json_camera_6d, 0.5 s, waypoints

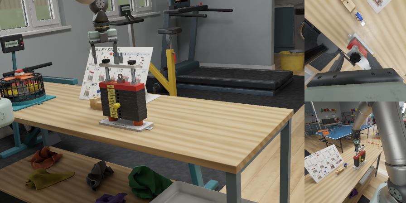R -192 -172 1480, 9 96 28, 96 -15 22, 73. Base. Camera 1294, -9 -95 -28
{"arm": {"position": [-0.192, -0.172, 1.480], "rotation": [-0.250, -0.253, 0.935, 0.964, -0.154, 0.216], "gripper": 0.073}, "base": [0.000, 0.000, 0.000]}

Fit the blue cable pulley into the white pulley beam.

{"arm": {"position": [-0.195, -0.211, 1.473], "rotation": [-0.250, -0.253, 0.935, 0.964, -0.154, 0.216], "gripper": 0.073}, "base": [0.000, 0.000, 0.000]}
